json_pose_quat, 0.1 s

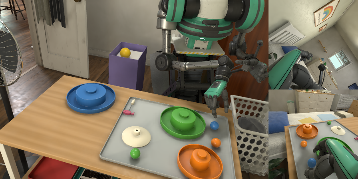R 513 -29 89, 42 25 -87, 52 -86 0, 38, tips 15 11 124, 15 83 125, 6 44 75, -10 40 66, -21 39 59. L 411 87 259, 46 -87 17, -88 -47 -4, 96, tips 15 12 123, 21 -106 124, 4 -106 125, -13 -107 122, -28 -104 102. Base. Camera 1243 -466 655, -84 7 -54, 4 100 7
{"right": {"position": [0.513, -0.029, 0.089], "rotation": [0.067, -0.932, -0.259, -0.246], "gripper": 0.038, "thumb": [0.015, 0.011, 0.124], "index": [0.015, 0.083, 0.125], "middle": [0.006, 0.044, 0.075], "ring": [-0.010, 0.040, 0.066], "little": [-0.021, 0.039, 0.059]}, "left": {"position": [0.411, 0.087, 0.259], "rotation": [0.381, 0.544, -0.343, 0.665], "gripper": 0.096, "thumb": [0.015, 0.012, 0.123], "index": [0.021, -0.106, 0.124], "middle": [0.004, -0.106, 0.125], "ring": [-0.013, -0.107, 0.122], "little": [-0.028, -0.104, 0.102]}, "base": [0.000, 0.000, 0.000]}

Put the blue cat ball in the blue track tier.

{"right": {"position": [0.513, -0.032, 0.082], "middle": [0.006, 0.044, 0.074]}, "left": {"position": [0.410, 0.087, 0.259]}}
